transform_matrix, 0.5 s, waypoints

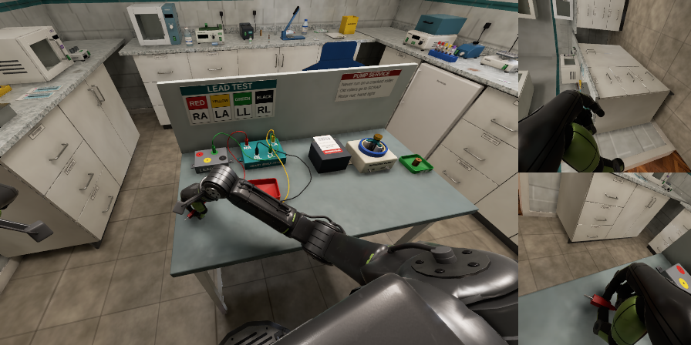R 494 5 20, -6 15 -99, 90 43 1, 2, tips 18 34 106, 19 57 107, 7 44 65, -9 41 57, -21 41 52. L 516 375 201, 18 68 -71, -97 25 0, 47, tips 15 -4 123, 15 -89 124, 6 -43 74, -10 -40 66, -22 -39 59. Base. Camera 97 -33 557, 63 -30 -71, -42 -91 0
right matrix: -0.427 0.902 -0.058 0.494 0.889 0.431 0.151 0.005 0.162 0.013 -0.987 0.020; gripper: 0.002; thumb: 0.018 0.034 0.106; index: 0.019 0.057 0.107; middle: 0.007 0.044 0.065; ring: -0.009 0.041 0.057; little: -0.021 0.041 0.052
left matrix: -0.183 -0.967 0.176 0.516 -0.687 0.254 0.681 0.375 -0.703 0.004 -0.711 0.201; gripper: 0.047; thumb: 0.015 -0.004 0.123; index: 0.015 -0.089 0.124; middle: 0.006 -0.043 0.074; ring: -0.010 -0.040 0.066; little: -0.022 -0.039 0.059
base: 0.000 0.000 0.000

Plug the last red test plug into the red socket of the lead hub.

right matrix: -0.519 0.845 0.132 0.545 0.843 0.531 -0.088 -0.011 -0.145 0.066 -0.987 0.112; gripper: 0.001; thumb: 0.018 0.036 0.105; index: 0.019 0.054 0.106; middle: 0.007 0.045 0.064; ring: -0.011 0.043 0.057; little: -0.021 0.042 0.051
left matrix: -0.183 -0.966 0.180 0.516 -0.687 0.257 0.680 0.375 -0.703 0.000 -0.711 0.201; gripper: 0.046; thumb: 0.015 -0.005 0.123; little: -0.021 -0.039 0.059
